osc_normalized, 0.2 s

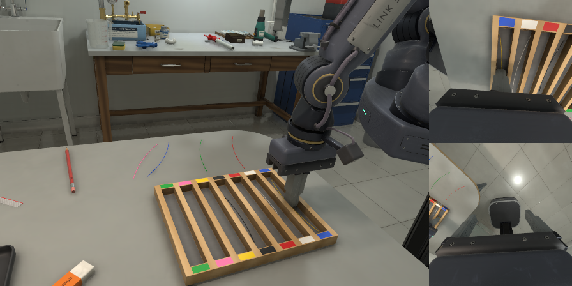R 444 31 1078, 0 0 -100, 0 -100 0, 110. L 322 445 819, 0 0 -100, 76 65 0, 0. Camera 336 927 1162, 25 -85 -47, -94 -32 8

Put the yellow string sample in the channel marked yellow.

[0.000, 0.000, 0.000, 0.000, 0.000, 0.000, -1.00, 0.007, 0.002, -0.001, 0.000, 0.000, 0.000, 1.00]
